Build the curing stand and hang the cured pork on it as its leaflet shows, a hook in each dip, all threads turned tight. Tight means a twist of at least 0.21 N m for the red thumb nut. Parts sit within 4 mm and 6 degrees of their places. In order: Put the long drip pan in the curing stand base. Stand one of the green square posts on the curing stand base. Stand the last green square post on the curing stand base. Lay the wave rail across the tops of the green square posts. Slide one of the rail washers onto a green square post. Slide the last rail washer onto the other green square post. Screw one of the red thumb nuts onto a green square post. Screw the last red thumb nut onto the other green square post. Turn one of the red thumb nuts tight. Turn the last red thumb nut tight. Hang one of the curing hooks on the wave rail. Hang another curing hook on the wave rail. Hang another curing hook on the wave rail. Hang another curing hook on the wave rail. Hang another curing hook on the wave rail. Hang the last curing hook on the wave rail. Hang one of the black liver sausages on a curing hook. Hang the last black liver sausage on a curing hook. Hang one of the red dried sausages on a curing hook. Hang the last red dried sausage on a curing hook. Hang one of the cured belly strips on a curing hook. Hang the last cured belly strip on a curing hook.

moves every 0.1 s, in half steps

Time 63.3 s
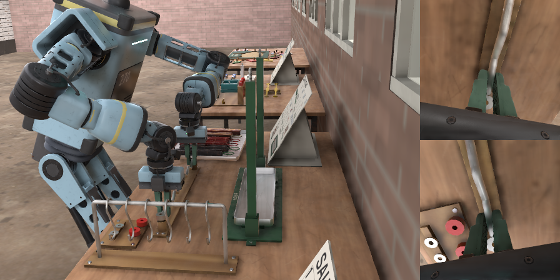C517 R464634528500600500599500485010e405542494 L479633626500600501401500516009e502560696

R500462500 L500462500
R500450500 L500450500
R500440500 L500438500
R498444501 L500442500
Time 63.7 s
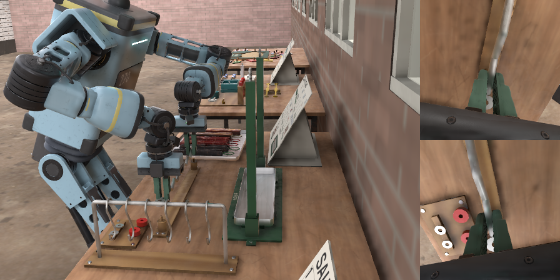C517 R464624528500600500599500485010e402537494 L478623626500600501401500516009e504553696

R500456500 L500456500
R500474500 L500476500
hold
L500498500
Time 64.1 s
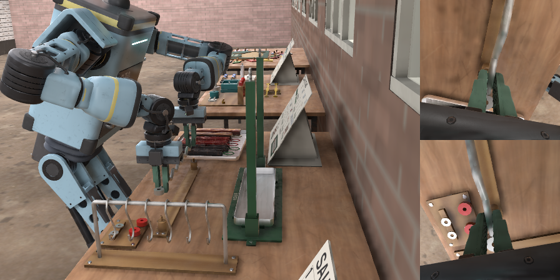C517 R464618528500600500599500485010e401534494 L478617626500600501401500516009e505551697

hold
R502496499 L502494499
R511476498 L511476498
R522452498 L521452496
R535428495 L535428495
